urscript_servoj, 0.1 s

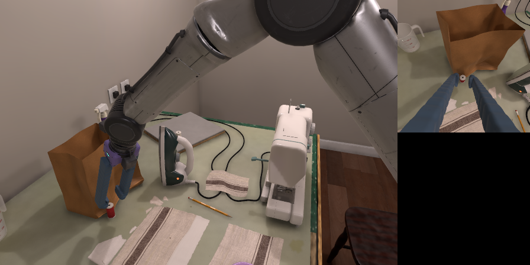R joints 9 36 96 -28 22 43, 919 -208 115, 43 -24 -87, -48 -88 0, 39. Torso joints 62. Camera 398 376 748, 30 -82 -48, -94 -34 -1
servoj([0.1533, 0.6340, 1.6815, -0.4809, 0.3774, 0.7576])
rq_move(203)
set_torso([0.062])

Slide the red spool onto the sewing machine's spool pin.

servoj([0.1545, 0.6507, 1.6773, -0.4932, 0.3650, 0.7695])
